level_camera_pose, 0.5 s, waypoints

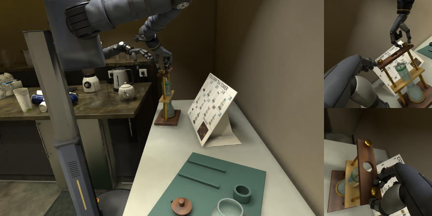R -9 201 1057, 0 100 -1, 71 1 71, 31, tips 15 24 124, 24 70 125, 6 70 125, -10 40 66, -21 39 59. L -139 192 1297, 39 83 -40, -74 54 39, 96, tips 15 12 123, 21 -106 124, 4 -106 125, -13 -107 122, -28 -104 102. Camera 1383, -3 37 93, 100 7 0
R498550514500600499571501571031t500500500i500500500m500500500r500500500l500500500 L465548574539583460426554539096t500500500i500500500m500500500r500500500l500500500

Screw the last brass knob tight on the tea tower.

R498550514499600499501501600031i500499500m500499500
